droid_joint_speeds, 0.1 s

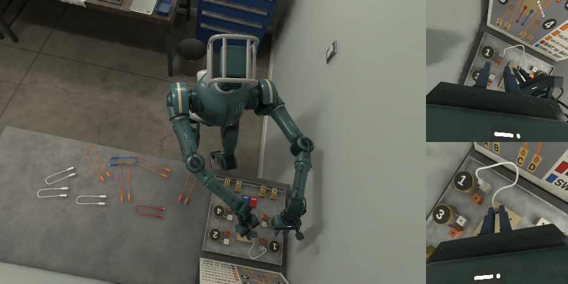R joints 78 -8 -84 36 65 -52 21, 681 83 872, 50 27 -82, 46 -89 0, 11. L joints 95 21 -84 50 80 -78 24, 693 183 1020, 38 -4 -92, -11 -99 0, 30. Torso joints 360. Base. Camera 733 -276 2203, -39 17 -91, 13 98 12

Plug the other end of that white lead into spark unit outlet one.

[-0.03, -0.07, 0.01, -0.14, -0.01, 0.08, -0.04, 1.00, 0.01, -0.06, 0.01, -0.14, 0.04, -0.06, -0.09, 0.73, 0.000, 0.000, 0.000, 0.00]
